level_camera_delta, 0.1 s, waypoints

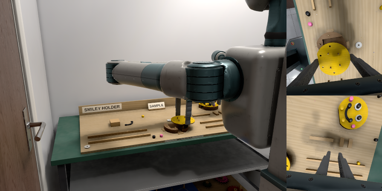R 409 415 1276, 0 100 0, 97 0 25, 28. L 197 448 1134, -1 100 0, -25 0 97, 112. Base. Camera 1334, 0 28 96, 100 1 0

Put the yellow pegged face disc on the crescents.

R499500500499500500500 L469505491499499499496 B500500500
